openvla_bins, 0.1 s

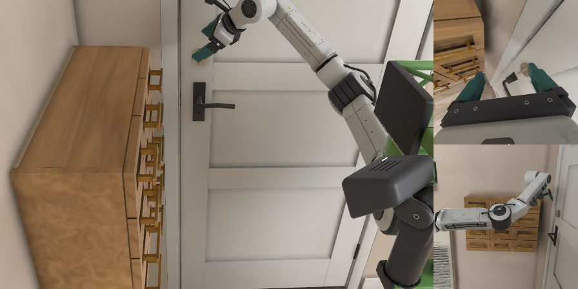R -40 -289 1304, -63 27 73, 25 -81 53, 94. Camera 1748, 4 -83 -56

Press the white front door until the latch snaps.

129 137 114 128 128 128 255
